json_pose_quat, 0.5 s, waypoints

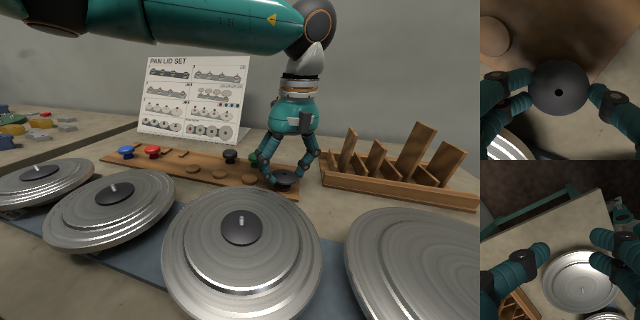R 305 -429 281, 0 0 -100, -94 35 0, 33, tips 0 -17 145, 12 33 146, -12 33 146. L 504 41 39, 1 0 -100, 51 -86 0, 46, tips 0 32 145, 12 -31 147, -12 -31 147. Base. Head 19 29. Camera 193 30 233, 83 29 -49, 33 -94 0
{"right": {"position": [0.305, -0.429, 0.281], "rotation": [0.001, 0.571, -0.821, -0.002], "gripper": 0.033, "thumb": [0.000, -0.017, 0.145], "index": [0.012, 0.033, 0.146], "middle": [-0.012, 0.033, 0.146]}, "left": {"position": [0.504, 0.041, 0.039], "rotation": [0.000, 0.964, 0.266, 0.006], "gripper": 0.046, "thumb": [0.000, 0.032, 0.145], "index": [0.012, -0.031, 0.147], "middle": [-0.012, -0.031, 0.147]}, "base": [0.000, 0.000, 0.000], "head": [0.336, 0.506]}

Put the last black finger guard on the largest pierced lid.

{"right": {"index": [0.012, 0.033, 0.147]}, "left": {"position": [0.451, -0.024, 0.097], "rotation": [0.002, 0.967, 0.254, 0.004], "gripper": 0.032, "thumb": [0.000, 0.022, 0.143], "index": [0.012, -0.023, 0.145], "middle": [-0.012, -0.023, 0.146]}, "head": [0.333, 0.505]}
